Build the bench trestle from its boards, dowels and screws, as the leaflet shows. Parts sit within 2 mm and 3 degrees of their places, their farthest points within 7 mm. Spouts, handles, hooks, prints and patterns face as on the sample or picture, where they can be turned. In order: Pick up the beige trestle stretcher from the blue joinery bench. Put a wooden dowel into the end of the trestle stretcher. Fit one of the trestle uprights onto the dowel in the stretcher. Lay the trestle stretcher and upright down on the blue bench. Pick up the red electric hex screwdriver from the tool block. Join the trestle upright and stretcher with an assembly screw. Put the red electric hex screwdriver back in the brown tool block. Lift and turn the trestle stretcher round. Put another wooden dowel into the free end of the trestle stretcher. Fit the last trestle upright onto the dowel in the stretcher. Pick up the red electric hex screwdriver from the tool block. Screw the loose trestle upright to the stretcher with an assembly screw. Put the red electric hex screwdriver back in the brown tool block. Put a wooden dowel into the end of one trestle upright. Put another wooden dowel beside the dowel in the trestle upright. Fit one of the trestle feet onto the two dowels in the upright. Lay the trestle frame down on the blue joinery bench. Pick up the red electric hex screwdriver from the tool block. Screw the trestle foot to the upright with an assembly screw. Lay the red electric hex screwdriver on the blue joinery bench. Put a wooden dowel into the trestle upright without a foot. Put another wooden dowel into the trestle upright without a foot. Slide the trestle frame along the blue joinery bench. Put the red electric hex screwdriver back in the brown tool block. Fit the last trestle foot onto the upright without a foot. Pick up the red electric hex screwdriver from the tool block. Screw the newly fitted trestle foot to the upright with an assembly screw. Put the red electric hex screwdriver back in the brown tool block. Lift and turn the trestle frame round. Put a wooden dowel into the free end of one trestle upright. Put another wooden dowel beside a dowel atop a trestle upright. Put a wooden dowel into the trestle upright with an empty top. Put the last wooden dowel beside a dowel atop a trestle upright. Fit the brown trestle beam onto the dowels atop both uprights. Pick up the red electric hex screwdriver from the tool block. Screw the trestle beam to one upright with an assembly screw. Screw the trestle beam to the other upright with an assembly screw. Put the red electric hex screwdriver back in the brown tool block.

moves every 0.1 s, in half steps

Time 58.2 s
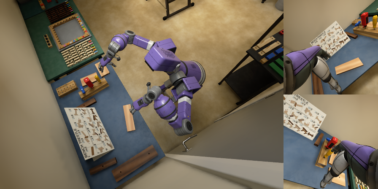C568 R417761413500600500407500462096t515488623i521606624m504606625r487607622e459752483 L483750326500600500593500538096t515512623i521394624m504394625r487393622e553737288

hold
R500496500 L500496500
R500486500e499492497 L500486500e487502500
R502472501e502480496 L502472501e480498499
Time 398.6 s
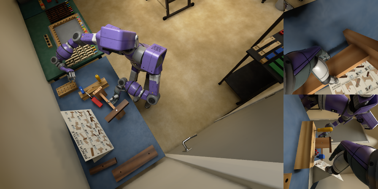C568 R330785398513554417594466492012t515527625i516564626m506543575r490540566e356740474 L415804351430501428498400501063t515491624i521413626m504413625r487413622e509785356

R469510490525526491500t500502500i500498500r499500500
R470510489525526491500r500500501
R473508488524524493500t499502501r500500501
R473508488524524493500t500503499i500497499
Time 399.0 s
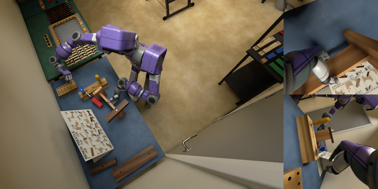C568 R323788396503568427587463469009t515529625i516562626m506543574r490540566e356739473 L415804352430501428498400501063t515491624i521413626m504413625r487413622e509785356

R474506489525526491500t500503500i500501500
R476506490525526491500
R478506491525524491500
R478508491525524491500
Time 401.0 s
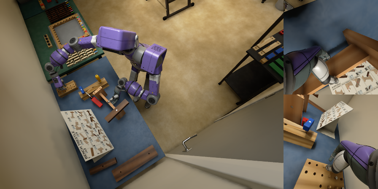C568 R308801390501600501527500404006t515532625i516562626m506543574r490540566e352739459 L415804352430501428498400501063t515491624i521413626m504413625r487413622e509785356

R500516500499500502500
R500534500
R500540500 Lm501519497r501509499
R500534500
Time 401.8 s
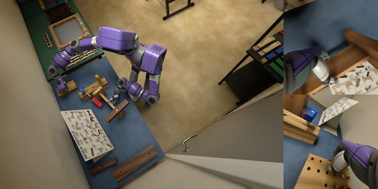C568 R307811390500600500527500404006t515532625i516562626m506543574r490540566e353744456 L415804351430501428498400501063t515491624i521413626m504413625r487413622e509785356

hold
Rt500503500i500497500
Rt500502499i500498499r500500499
Rt500507498i500493498m500500498r500500498
Rt500501500i500498500m500500501r500500499
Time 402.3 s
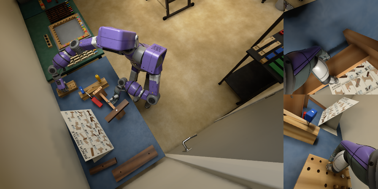C568 R307811390500600500527500404001t516535624i516559625m506543573r490540566e353744456 L415804351430501428498400501063t515491624i521413626m504413625r487413622e509785356

Rt500503500i500497500m500500499
Rt500504499i501496499m500500497r500500497
Rt500506498i501495498
Ri501495498m500500497
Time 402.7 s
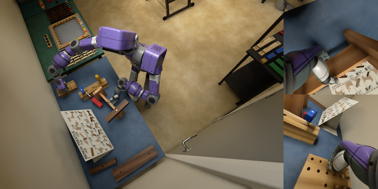C568 R307811390500600500527500404000t515537623i516556625m506544571r490540563e353744456 L415804352430501428498400501063t515491624i521413626m504413625r487413622e509785356

Rm500500497r500500497
Rm500500497
Rm500500497r500500497
Rm500500497r500501498
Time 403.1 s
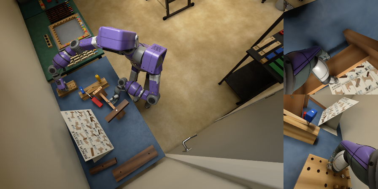C568 R307811390500600500527500404000t515537623i516556624m506544567r490541559e353744456 L415804352430501428498400501063t515491624i521413626m504413625r487413622e509785356

hold
hold
R502490501t501505499i500496499m500501499r500501499
R502480501
R500474500
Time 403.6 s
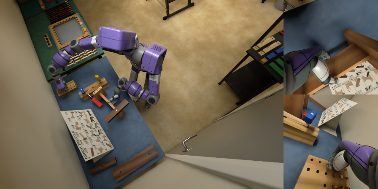C568 R308808390500600500527500404000t515538624i516557625m506545565r490542558e353743457 L415804352430501428498400501063t515491624i521413626m504413625r487413622e509785356

R500472500
R500464500
R505456498500498500500
R529448493500490500500
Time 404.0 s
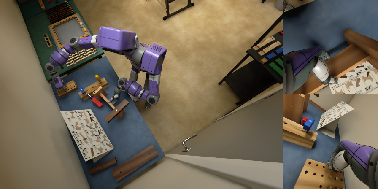C568 R308802390500600500527500404000t515538624i516557625m506545565r490542558e352740459 L415804352430501428498400501063t515491624i521413626m504413625r487413622e509785356

R554446488500478500500
R578448480500470500500
R589452477500466500500
R592452476498466499500
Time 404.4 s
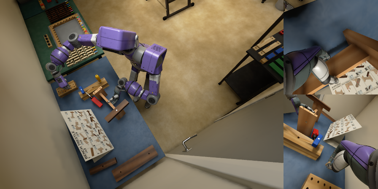C568 R325789386498600500549501413000t515538624i516557625m506545565r490542558e352735465 L415804351430501428498400501063t515491624i521413626m504413625r487413622e509785356

R593454475499466497500
R595456474501464498500
R595458474501466498500
R598458473499466497500
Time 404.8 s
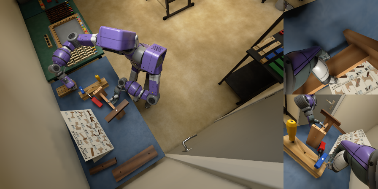C568 R346780380499600500569501428000t515538624i516557625m506545565r490542558e352733464 L415804352430501428498400501063t515491624i521413626m504413625r487413622e509785356

R595462474499468497500
R595464474500470500500
R596468472500474500500
R599470471501478498500e496506457
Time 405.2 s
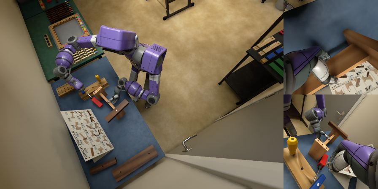C568 R366772374499600500583501444000t515538624i516557625m506545565r490542558e351735458 L415804352430501428498400501063t515491624i521413626m504413625r487413622e509785356

R599472471501482498500
R591478474499488497500
R577490478499494497500
R545512488500498500500
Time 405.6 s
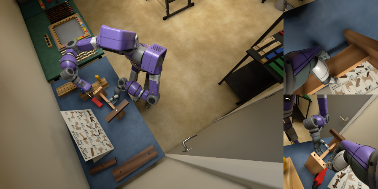C568 R384769369500600500587500451000t515538624i516557625m506545565r490542558e351737449 L415804351430501428498400501063t515491624i521413626m504413625r487413622e509785356

R518528496
R502524501
hold
R498502499
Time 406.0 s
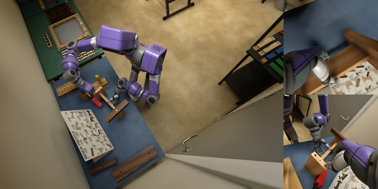C568 R385773369499600500587501451000t515538624i516557625m506545565r490542558e351739448 L415804352430501428498400501063t515491624i521413626m504413625r487413622e509785356

hold
hold
R501508498
R503518495
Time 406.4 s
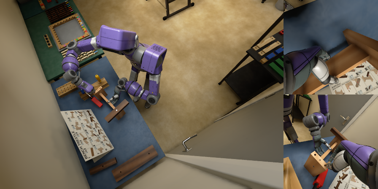C568 R385774368499600500587501451000t515538624i516557625m506545565r490542558e351739448 L415804352430501428498400501063t515491624i521413626m504413625r487413622e509785356

R502520496
R501516498
R500514500
R500512500
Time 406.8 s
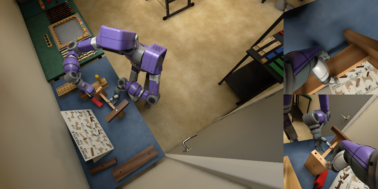C568 R385778368499600500587501451000t516538624i516556625m506545565r490542558e351740448 L415804351431501428498400501063t515491624i521413626m504413625r487413622e509785356

Ri501495499
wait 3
Rt500504499i500497499
Rt500501500i500499500
Rt500499500i500501500
Rt500499500i500502500
Rt500498500i500502500
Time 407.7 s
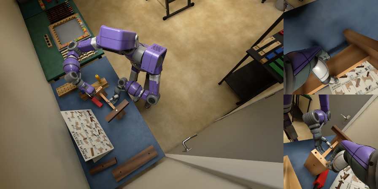C568 R385778368499600500587501451000t515536624i516557625m506545565r490542558e351741448 L415804352430501428498400501063t515491624i521413626m504413625r487413622e509785356

Rt501497500i500503500
hold
Rt500498500i499503500m500499503r500499503
Rt499498500m500499505r500499505
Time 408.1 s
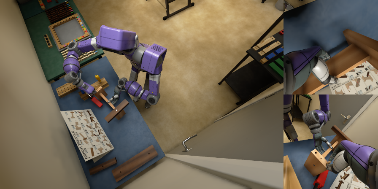C568 R385778368499600500587501451004t516533624i516560625m507544566r490541559e351741448 L415804352430501428498400501063t515491624i521413626m504413625r487413622e509785356

Ri499502500m500501504r500499506
R500498500m500501504r500499505
R503484499i500501500m500500502
R508470498m500500502
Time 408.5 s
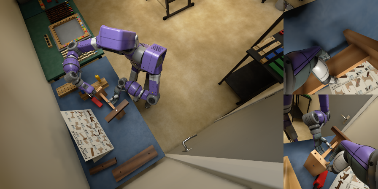C568 R385776367499600500587501451006t515532624i515562625m507544571r490540565e351740448 L415804352430501428498400501063t515491624i521413626m504413625r487413622e509785356

R514476494m500500502r500500501
R520492492
R514504494
R505514498m500500501
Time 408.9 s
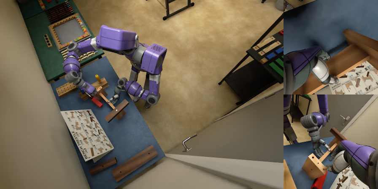C568 R389775366499600500587501451007t515532624i516562625m507545573r490540566e351740445 L415804351430501428498400501063t515491624i521413626m504413625r487413622e509785356

R500518500
R500522500m500499501
R500524500t500499501
R500528500
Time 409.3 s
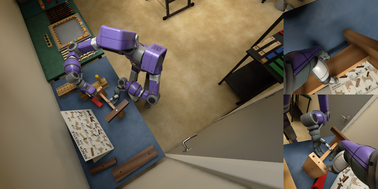C568 R388777366499600500587501451006t515532624i516562625m507544574r490540566e352741446 L415804352430501428498400501063t515491624i521413626m504413625r487413622e509785356

R501530503m499500501
R501532503
R500532500
R500532500
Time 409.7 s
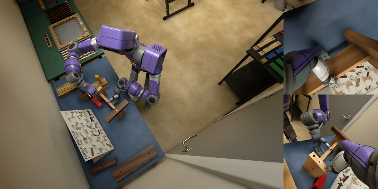C568 R388778366498600500587501450006t515532624i516562625m506544574r490540566e352741446 L415804352431501428498400501063t515491624i521413626m504413625r487413622e509785356

Rt500498501
hold
R502528501
R502510501t500498502
R499488502t500498502
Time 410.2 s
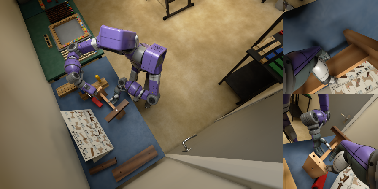C568 R389777366498600501587502451006t515532625i516562625m506544574r490540566e352741445 L415804352430501428498400501063t515491624i521413626m504413625r487413622e509785356

R486468504499504497500
R470454509499510497500t500499500
R441474516499518497500t500501499
R411500523498526499500
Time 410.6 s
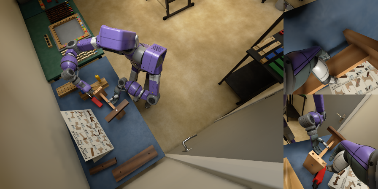C568 R379771369500600500582500442007t515531625i516562625m506544574r490540566e351738449 L415804352430501428498400501063t515491624i521413626m504413625r487413622e509785356

R395518528500530500500
R396524529500530500500
R394530530500532500500
R394532530500532500500
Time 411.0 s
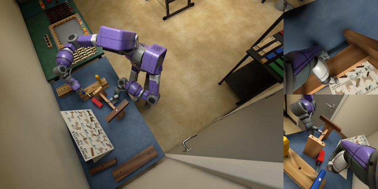C568 R357777375500600500566500425007t515531625i516562625m506544574r490540566e351734462 L415804352430501428498400501063t515491624i521413626m504413625r487413622e509785356

R398532530500532500500
R395532531499534502500
R396532529499534502500
R399532528502532501500
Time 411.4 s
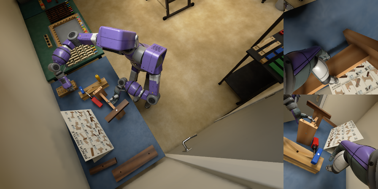C568 R334783381500600500546499411007t515531625i516562625m506544574r490540566e352732467 L415804352430501428498400501063t515491624i521413626m504413625r487413622e509785356

R401532529502534501500
R398532530500536500500
R398534530499536502500
R403536530499534502500
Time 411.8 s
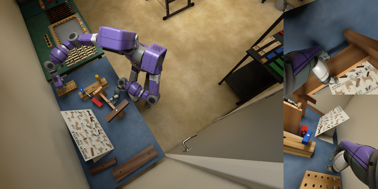C568 R312791388501600500521499402007t515531625i516562625m506544574r490540566e352734465 L415804352430501428498400501063t515491624i521413626m504413625r487413622e509785356

R407538530501534503500
R418538527502532501500
R446538517500522500500
R473536508499510502500
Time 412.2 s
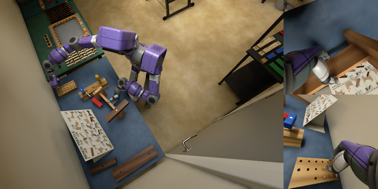C568 R297799393501600500502499400007t515531625i516562625m506544574r490540566e352739460 L415804351430501428498400501063t515491624i521413626m504413625r487413622e509785356

R492524502
hold
hold
hold
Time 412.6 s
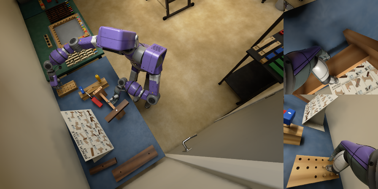C568 R297801393500600499502499400007t515531625i516562625m506544574r490540566e352740459 L415804351430501428498400501063t515491624i521413626m504413625r487413622e509785356

R500518500502502501500
R502534501
R502538501
R502532501
